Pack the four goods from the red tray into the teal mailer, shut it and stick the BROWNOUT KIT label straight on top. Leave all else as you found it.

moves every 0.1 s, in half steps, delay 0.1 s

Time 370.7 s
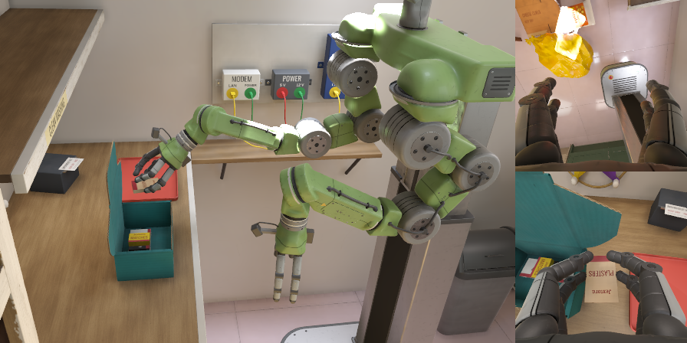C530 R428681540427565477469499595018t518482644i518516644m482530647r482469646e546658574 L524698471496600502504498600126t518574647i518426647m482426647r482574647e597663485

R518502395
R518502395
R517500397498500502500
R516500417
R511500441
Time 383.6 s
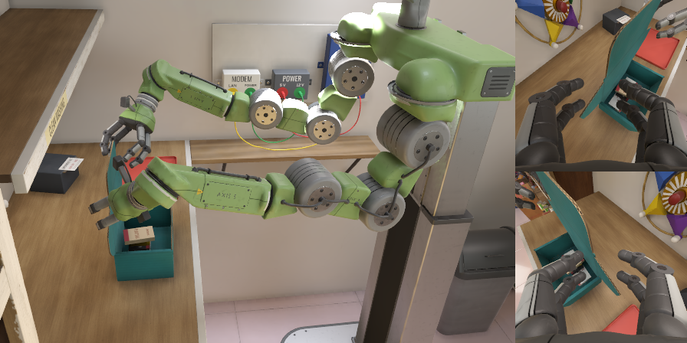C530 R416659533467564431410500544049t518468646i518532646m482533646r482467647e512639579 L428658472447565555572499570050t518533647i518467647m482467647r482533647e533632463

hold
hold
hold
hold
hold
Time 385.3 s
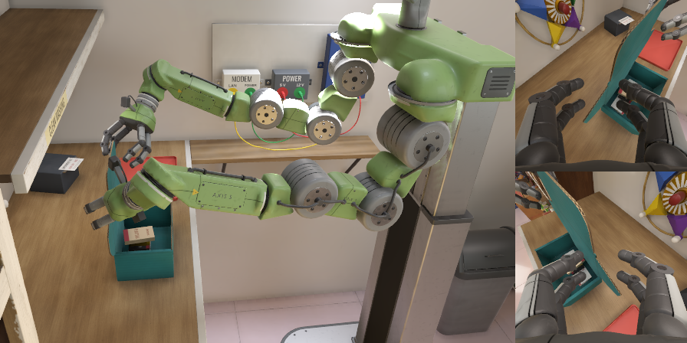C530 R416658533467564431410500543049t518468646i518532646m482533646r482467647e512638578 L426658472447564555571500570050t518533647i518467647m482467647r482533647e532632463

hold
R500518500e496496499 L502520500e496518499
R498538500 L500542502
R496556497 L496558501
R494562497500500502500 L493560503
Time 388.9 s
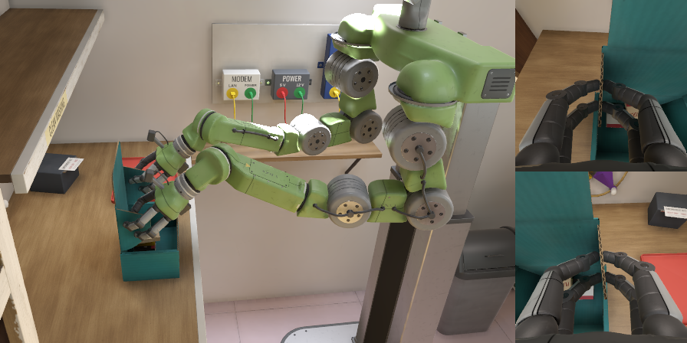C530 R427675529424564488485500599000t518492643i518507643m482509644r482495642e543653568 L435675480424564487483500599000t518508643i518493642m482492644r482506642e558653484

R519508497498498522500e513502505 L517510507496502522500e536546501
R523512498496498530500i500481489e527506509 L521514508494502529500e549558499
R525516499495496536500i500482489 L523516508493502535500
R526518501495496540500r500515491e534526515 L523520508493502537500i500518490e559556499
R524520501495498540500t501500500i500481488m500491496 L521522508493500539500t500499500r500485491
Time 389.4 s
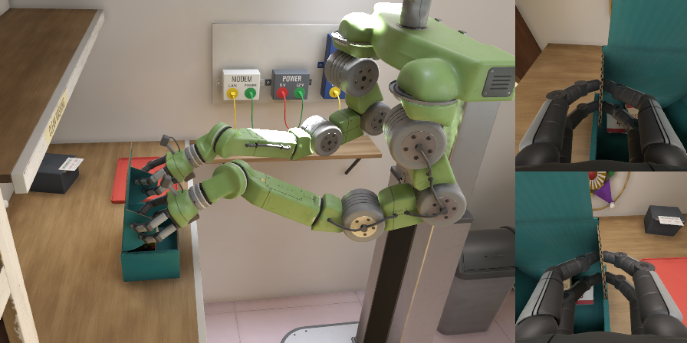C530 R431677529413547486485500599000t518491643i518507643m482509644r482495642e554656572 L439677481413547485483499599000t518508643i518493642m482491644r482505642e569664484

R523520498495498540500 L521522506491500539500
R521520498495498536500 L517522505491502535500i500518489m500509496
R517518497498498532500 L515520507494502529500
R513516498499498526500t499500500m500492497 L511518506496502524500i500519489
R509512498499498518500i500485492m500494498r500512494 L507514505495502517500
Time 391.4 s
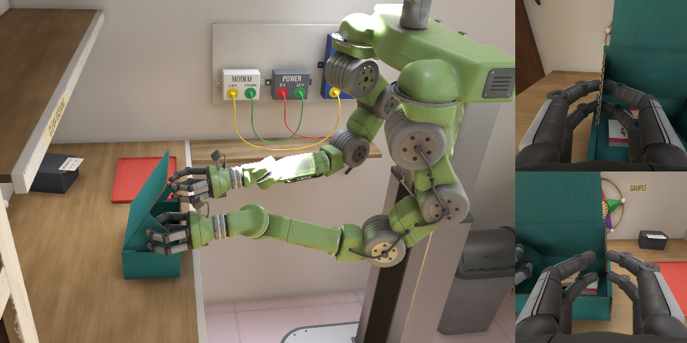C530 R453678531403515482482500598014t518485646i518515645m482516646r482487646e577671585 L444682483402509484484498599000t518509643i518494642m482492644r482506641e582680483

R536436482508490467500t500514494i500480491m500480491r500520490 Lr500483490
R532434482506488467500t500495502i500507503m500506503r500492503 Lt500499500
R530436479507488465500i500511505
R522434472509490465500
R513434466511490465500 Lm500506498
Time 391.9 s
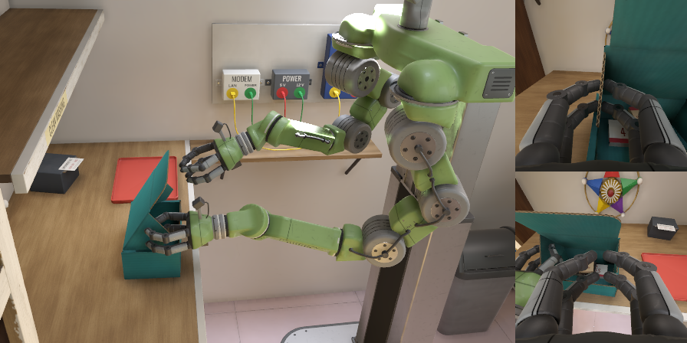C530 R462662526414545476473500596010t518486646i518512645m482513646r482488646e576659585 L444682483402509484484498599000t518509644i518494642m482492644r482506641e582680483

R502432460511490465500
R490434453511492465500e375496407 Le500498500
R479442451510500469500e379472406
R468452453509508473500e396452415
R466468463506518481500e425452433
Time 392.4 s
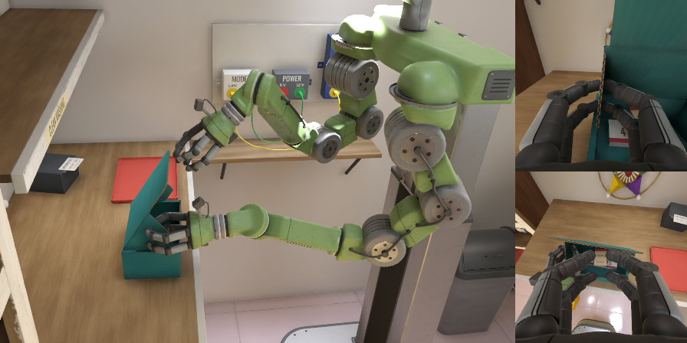C530 R460647514431569477468500595014t519485646i518515646m482514646r482485646e550658565 L444682483402509484484498599000t518509644i518494641m482492644r482506641e582679483

R468488476502520490500
R482496488500514498500
R494498497500506500500
hold
R502498502
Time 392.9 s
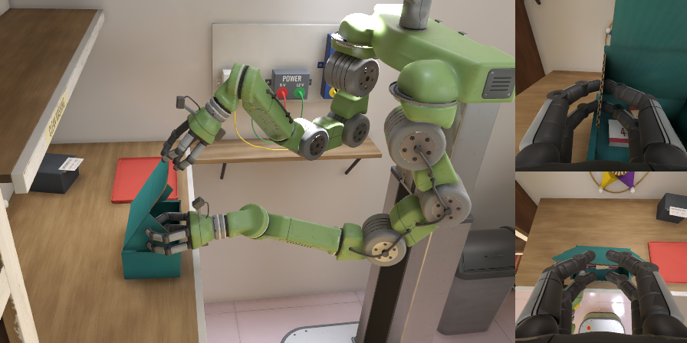C530 R454645509435574486479500598014t519485646i518515646m482514646r482485646e539650555 L444682483402509484484498599000t518509644i518494641m482492644r482506641e582679483

hold
hold
R502500502
R500502502
hold
hold
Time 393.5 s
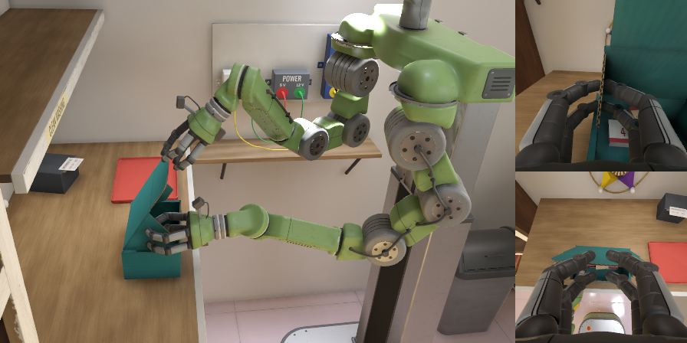C530 R454645510434574486479500598014t519485646i518515646m482514646r482485646e539650555 L444682483402509484484498599000t518509644i518494641m482492644r482506641e582679483

hold
R506512503500504500500
R507526507500506500500
R501534506
R496534501
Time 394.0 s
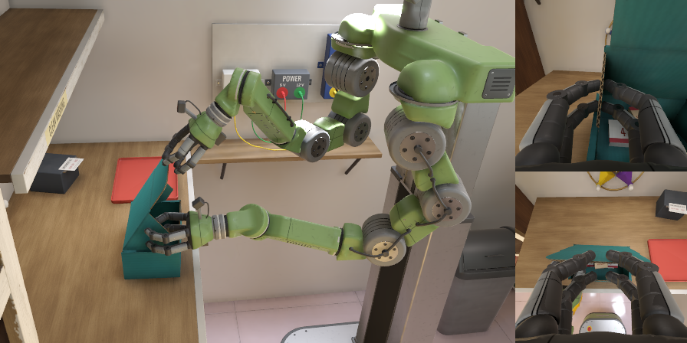C530 R455649511434574488482500598014t519485646i518515646m482514646r482485646e540652555 L444682483402509484484498599000t518509644i518494641m482492644r482506641e582679483

R506530501
R522522504500500502500
R529522506
R528524505500500502500t500500501 Lr500483490
R524526502
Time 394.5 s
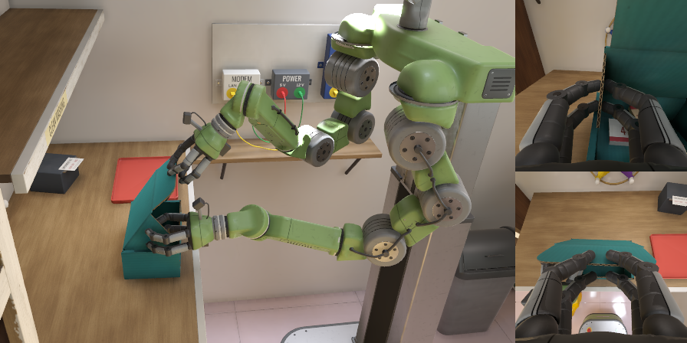C530 R458656511433573488482500598014t519484646i518515646m482514646r482485646e545657558 L444683483402509484484498599000t518510644i518495641m482492644r482506641e582679483

R522530502 Li500516491m500505498
R518534503502500502500t499501500
R514536503
R512536502
R508538501500500500500
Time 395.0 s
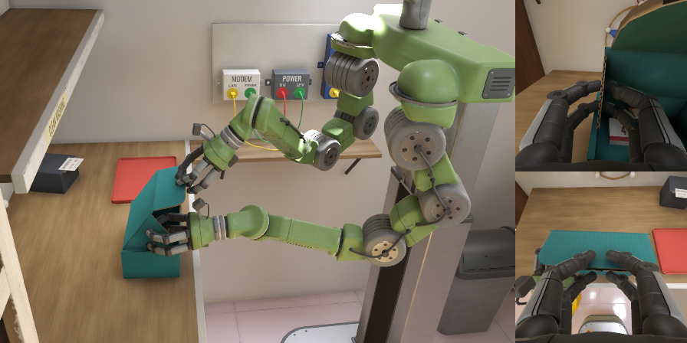C530 R462663512432572487482500598014t519485647i518515646m482514646r482485646e550662562 L444683483402509484484498599000t518510644i518495640m482492644r482507641e582679483

R504540501t498501500
R500538500500500502500
R498536502t499500500 Lr500481489
R496532499
R498510500501500492500t500499500i500500501
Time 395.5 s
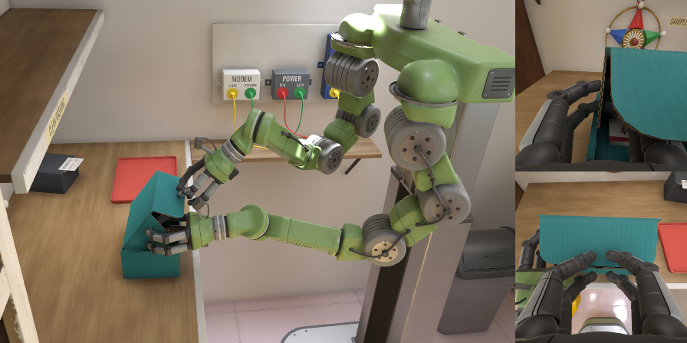C530 R462672512431571487482500598013t518486647i518515646m482514646r482485646e554666565 L444683482402509484484498599000t518510644i518495641m482492644r482507641e582679483

R503488496503500486500
R503478496503500482500i500501501 L502496500498500500500
R502474498503500484500t501499500 L502500500i500512493m500504498r500486492
R502480502t501500500 Lt500499500i500504498m500501500r500495498
Lt500501500i500499500m500499500r500501500
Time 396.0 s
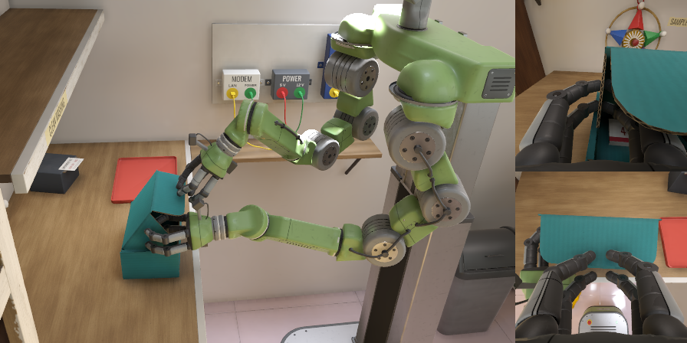C530 R463668511439578489482500598014t518485647i518515647m482514646r482485646e549661562 L444683482402508484484499599000t518510644i518495641m482492644r482507641e582679483

Lt500502500m500499500r500501500
Lt500502500i500499500m500498500r500502500
Lt500503500i500499500m500498500r500502500
Ri500502501 Li500499500m500498500
hold
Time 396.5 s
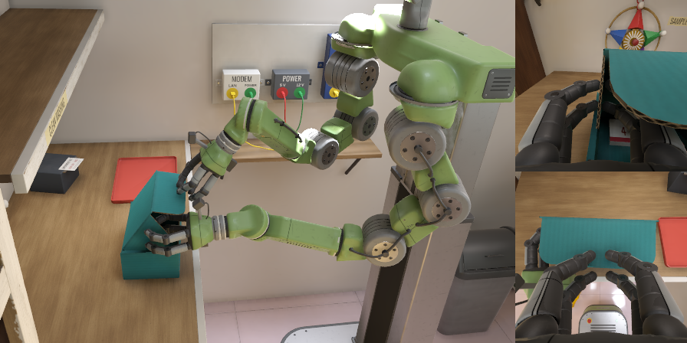C530 R463668511439578489482500598013t519485647i518514646m482514646r482485646e549661561 L444683482402509484484499599006t518513644i518492641m482489645r482510642e582679483

Ri500503501 L506500503r500499500
L524498504
L548498507
R502500500 L573498510
Ri500504501 L586496510500498498500t500502502i500490505m500496502r500506505
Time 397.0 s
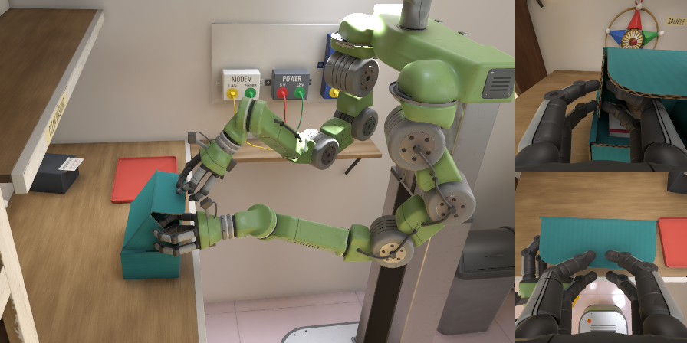C530 R463668511439578489482500598013t519485647i518514646m482514646r482485646e549661561 L451683483402509484484500599007t518514644i518491642m482489645r482509642e587679482

L570492495504492489500i500494504m500499501r500506504
L545490476506486479500t500496499i500503500m500508498r500497500
Ri500503501 L523490466508482471500t500488496i500517494m500517493r500485494
L513490462510480467500t500501501i500498501m500498501r500501501
L511488461511480465500t500505502i500493503m500491503r500507503e472484507
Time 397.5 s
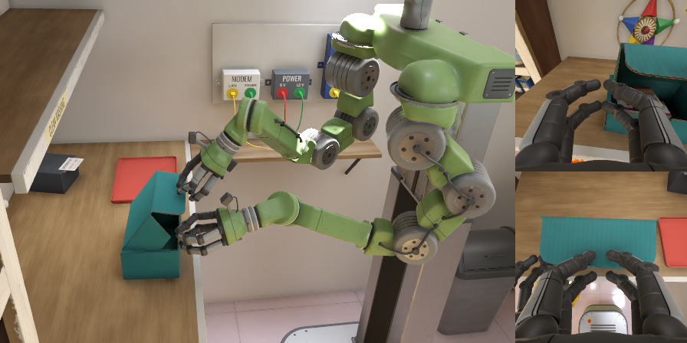C530 R463668511439578489482500598014t519485647i518515646m482514646r482485646e549661561 L464681478407526475474498597000t518508644i518494642m482495643r482507643e598674480

L511490461511482465500m500491503e464492507
L505486460508486467500t500502501
Ri500502501 L497484461508494469500i500499501
L481484470504512476500
L465484481503528486500
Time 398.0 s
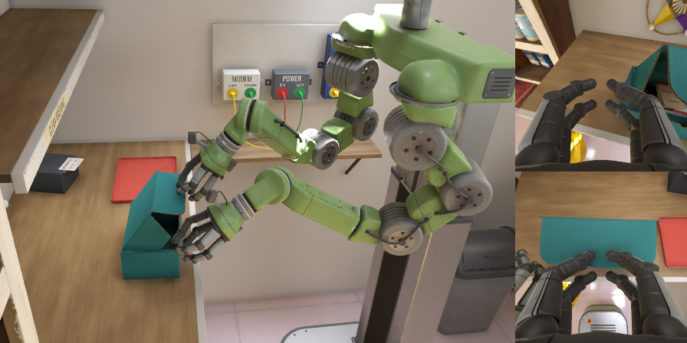C530 R463668511439578489482500598014t519485647i518515647m482514646r482485646e549661561 L465679467421553469464500593015t518515647i518485646m482486646r482515646e589669482

L456484486501538492500
L456482488501540496500
L456482488501540496500
L457482488501540496500
L457482492501540496500
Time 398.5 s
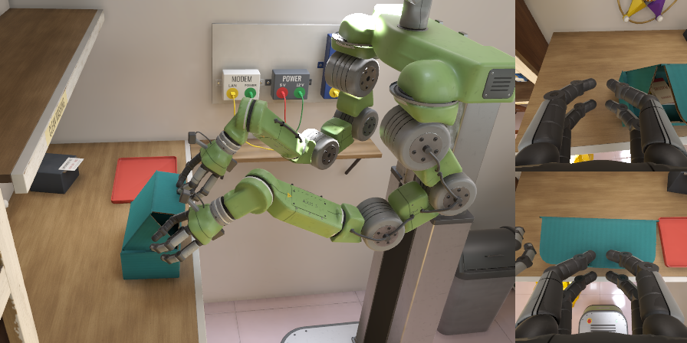C530 R463668511439578489482500598014t519485647i518515647m482514646r482485646e549661561 L453675464419559497497500600015t518515647i518485647m482485646r482515646e576666481

L458486498499540494500
L460488507497538493500
L463486511497538493500
Ri500501501 L464488516496538491500
L463488515496538491500
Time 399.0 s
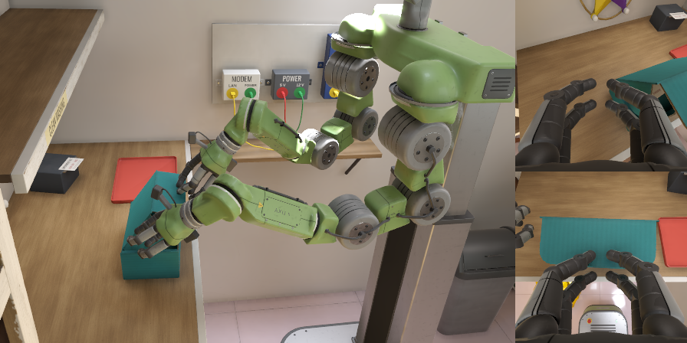C530 R463668511439578489482500598014t519485647i518516647m482514646r482485646e549661561 L442672466427564524532501595015t518515647i518485647m482485646r482515646e559660474

L460488517498538491500
L462490519500536490500
L462492531506526481500
L461496546513512474500
L468498551518498471500
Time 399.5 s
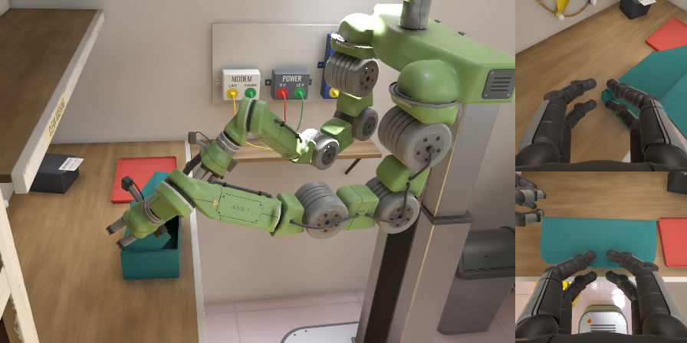C530 R463668511439578489482500598014t519485647i518516647m482514646r482485646e549661561 L432671472446572544558493581015t518515647i518485647m482485646r482515646e539648467

L476502550520488471500
L479504549520484471500
Ri500501500 L478504551520484471500e458472508
Re496500499 L479504549520484469500e452484507
L480506551520486471500
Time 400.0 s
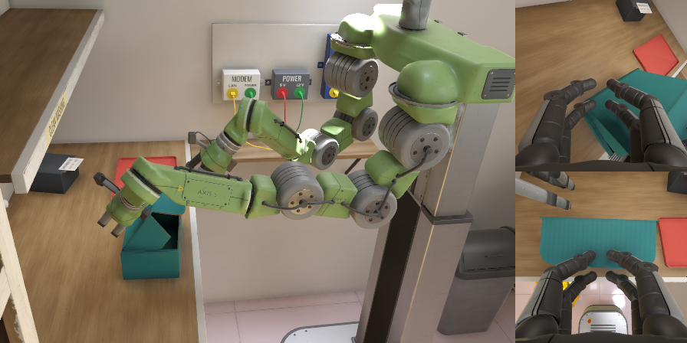C530 R463668511439578489482500598014t519485647i518515647m482514646r482485646e549661561 L426672486461575553543464583015t518515647i518485647m482485646r482515646e526637469

L482514564517488477500
L486518573511492484500
L495514550506496491500
L501504518
Ri500501500
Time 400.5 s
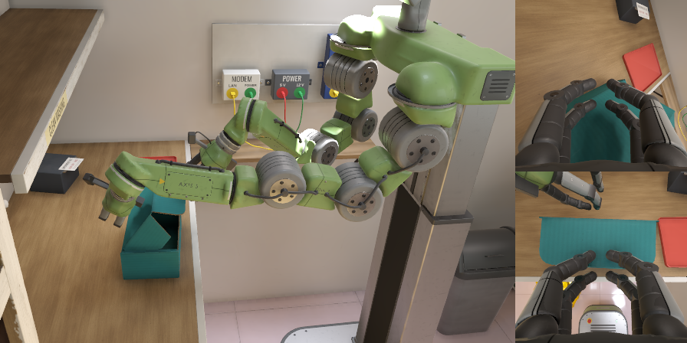C530 R462668511439578489482500598014t519485647i518515646m482514646r482485646e549661561 L422676499469575558530449581015t518515647i518485647m482485646r482515646e518634473

hold
L502498502
Ri500500501 L501504518
R502500502500500498500 L500510535
L501510529
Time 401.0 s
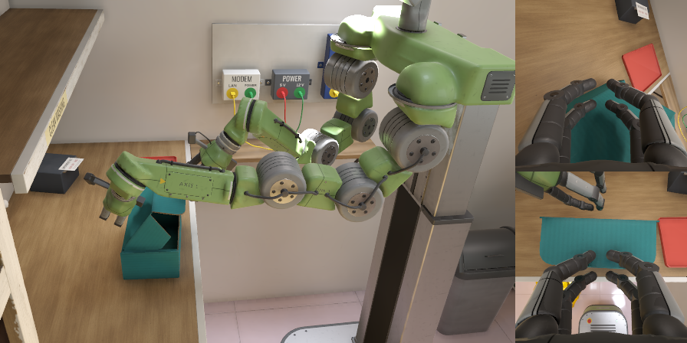C530 R463668511439579489482500598014t519485647i518515647m482514646r482485646e549661561 L422677502469575559530449581015t518515647i518485647m482485646r482515646e518634474

R502500500
hold
hold
R502502500500500502500i500501500 L506508501501502494500
R502504500499500504500 L510518502503504486500
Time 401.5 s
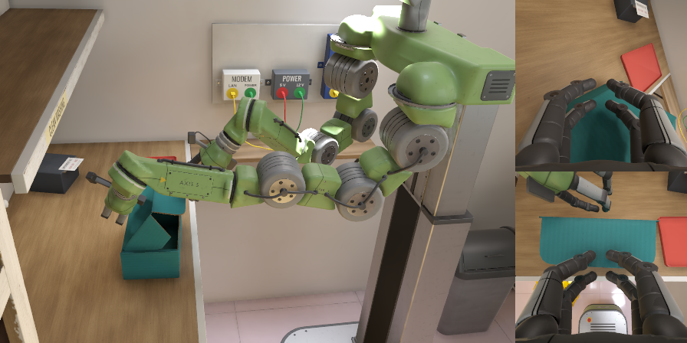C530 R463668511439579489482500598014t519485647i518515647m482514646r482485646e549660561 L422678504469575559530449581015t518515647i518485647m482485646r482515646e518635475

R502508500499502506500 L512518502500504488500
R500512498499502508500 L514510503
R503520494497504518500 L514504503499502504500
R503530493495504526500 L510500502500500508500
R503538493494502529500 L508500501500500508500
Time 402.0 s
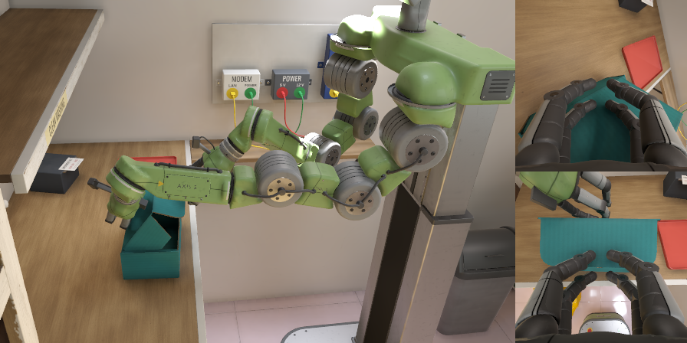C530 R463671510431572489485500599015t519485647i518516647m482514646r482485646e552664563 L424682505474576560530448580015t518515647i518485647m482485646r482515646e517635475

R501538496494500529500 L506500501499500508500
R496536497496500522500i500499500 L506500501499500508500
R494532497 L506500501499500508500
R491526494500500500500 L504500501500500508500
R489522496501498492500i500498500 L504500501500500508500
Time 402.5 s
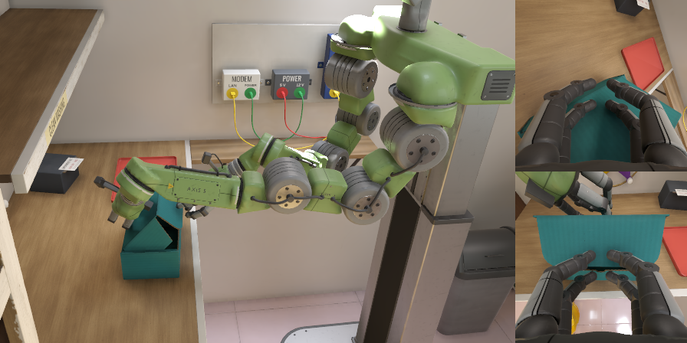C530 R462679509420559488486500599015t519485647i518516647m482514646r482485646e559673569 L425682505469575559533451580015t518515647i518485647m482485646r482515646e521639476

R487518495503498484500 L506500499499500508500
R487516495504500480500 L506500501499500508500
R486512497502500478500 L506500501499500508500
R486512497502500480500 L506502501500500508500
R498512500i500501501 L510504502499500516500
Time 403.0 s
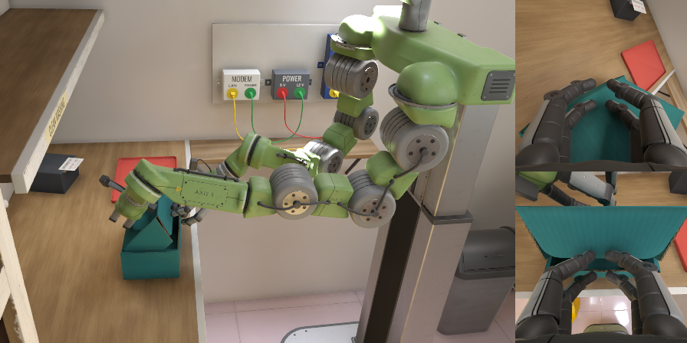C530 R458684508430570489485500599012t519485647i518513646m482514646r482485646e554671565 L426681505463572558537454581015t518515647i518485647m482485646r482515646e525643476

R510518502501500496500i500502501 L514504501498500522500
R516518503 L518504503497500526500
R512516502i500503501 L518506503497502526500
R508516501 L516508503496502524500
R506516501i500504501 L514508501496500522500
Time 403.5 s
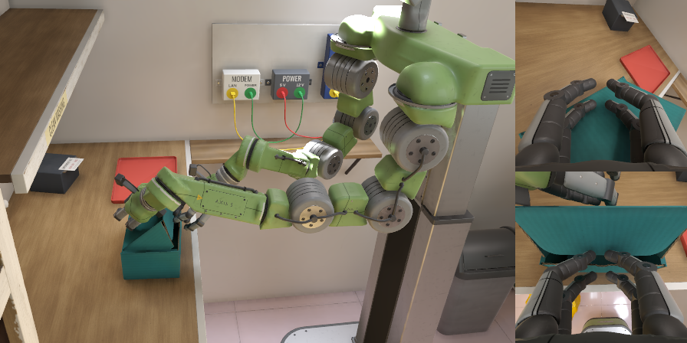C530 R460688508432573490485500599012t519485647i518513646m482514646r482485646e554671565 L428681505449564557545464581015t518515647i518485647m482485646r482514646e535652477

R508514501 L514510501498500522500
R510512502i500504501 L512510502496502520500r500501501
R516506503i500504501 L512512502493502515500
R524500504t500497500i500506501m500503500r500497500 L511512504492504513500
R532484512i500507501m500504500 L511516504490504512500
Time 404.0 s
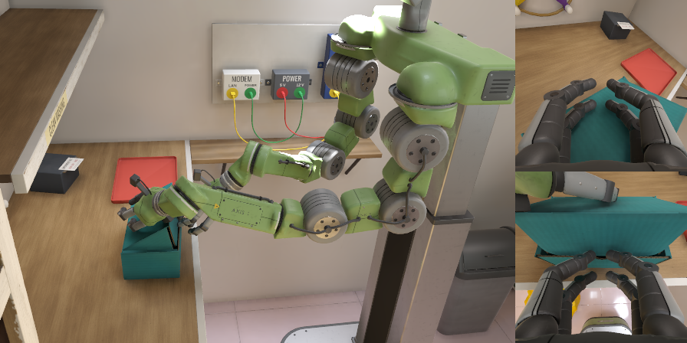C530 R463691509432573490485500599015t519485647i518516647m482515646r482485646e556672566 L430682505439556555551475582015t518515647i518485647m482485646r482515647e544660478

R534470525502498500500i500503500 L509516504488504512500
R512462543508494501500i500499500 L509518504486504512500
R483462560516490503500i500498499 L509518506486504512500r500501500
R452468570524486504500 L509522506486502512500
R433472573528484505500 L507518505485502514500
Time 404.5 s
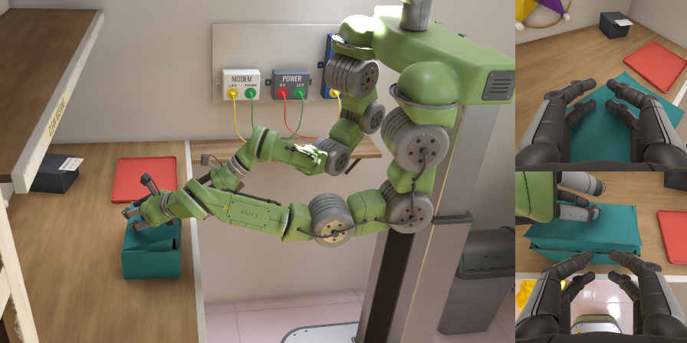C530 R465684519431572491480492598020t519482647i518519647m482518646r482482646e560671571 L432684506434555552556490582015t518515647i518485647m482485646r482515646e548663479

R427474574528482505500 L506518503488500512500
R427474574527482507500 L504514503490500508500
R427474574527482507500 L502500502491500502500
R427474576529484508500 L502488500493502497500
R427474574529484508500 L507484487496512497500
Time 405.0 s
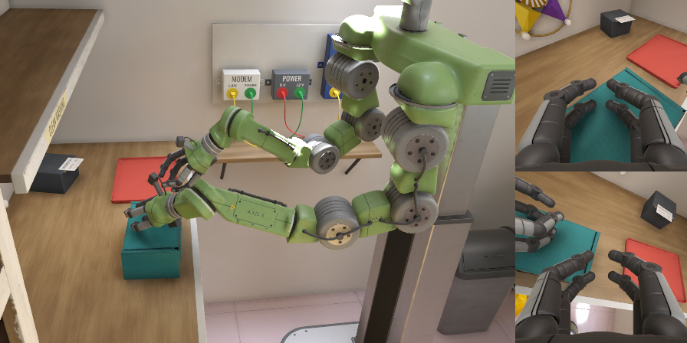C530 R445677539429570498465468588020t519482647i518518646m482518646r482482646e552669570 L432685507430554547557501582015t518515647i518485647m482485646r482515647e552666481

R429474574527482507500 L516484470500524500500
R431474573527482507500 L522486459502532502500r500499500
R429476572529482509500 L523486455502536502500
R426482569531480510500 L523492453502538502500
R422492567531480508500 L523500453502538500500
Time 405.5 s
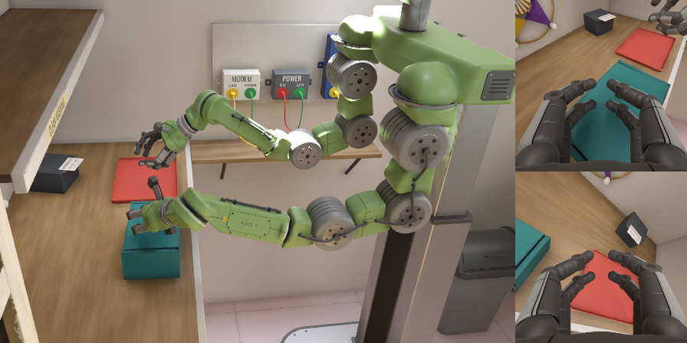C530 R425671558424565503455445570020t519482647i518518646m482518646r482482646e540667572 L437682498443554562575502566015t518515647i518485647m482485646r482515647e547663475

R419502560531480508500 L523506453502538500500
R421514552531480508500 L523510455502536502500
R424524545531480510500 L520510461502530502500
R426532539531480510500 L516508470500524502500
R427542533531480510500 L511512484500514500500
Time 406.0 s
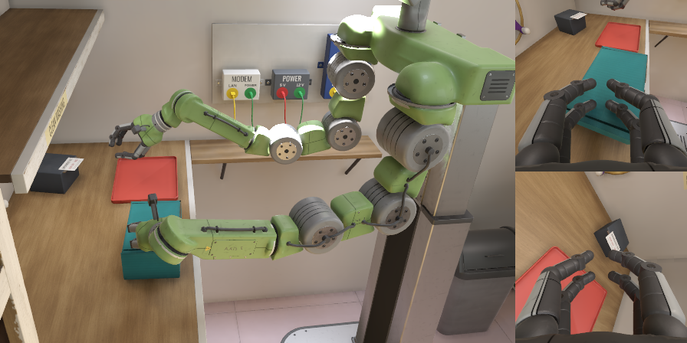C530 R404674573420559506449426543020t519482647i518518646m482518646r482482646e527665575 L442684488464552578591502541015t518515647i518485647m482485646r482515647e538657466

R425548529531480508500 L505518495
R424552526531480508500 L502514502
R426548525531480508500 L502508502
R441542519525482507500
R459530513519486506500
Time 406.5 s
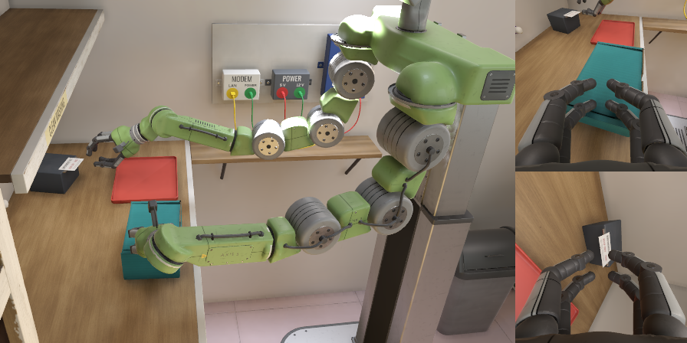C530 R384686581415552507449415511020t519482647i518518646m482518646r482482646e515663578 L443686486467552579593503537015t518515647i518485647m482485646r482515647e536656464

R478516506
hold
Lm500499501
hold
hold
